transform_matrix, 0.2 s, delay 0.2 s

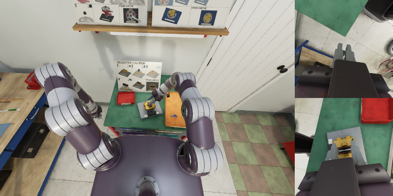R 483 4 139, -20 61 -77, 95 32 1, 36. L 326 377 148, 0 0 -100, -95 -32 0, 10. Base. Camera 13 4 922, 54 2 -84, 4 -100 0
right matrix: -0.247 0.949 -0.196 0.483 0.727 0.316 0.610 0.004 0.641 0.008 -0.768 0.139; gripper: 0.036
left matrix: 0.315 -0.949 -0.005 0.326 -0.949 -0.315 0.000 0.377 -0.002 0.004 -1.000 0.148; gripper: 0.010
base: 0.000 0.000 0.000

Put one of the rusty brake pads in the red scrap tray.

right matrix: -0.247 0.949 -0.196 0.482 0.727 0.316 0.610 0.002 0.641 0.008 -0.768 0.139
left matrix: 0.315 -0.949 -0.005 0.326 -0.949 -0.315 0.003 0.376 -0.004 0.004 -1.000 0.148; gripper: 0.008
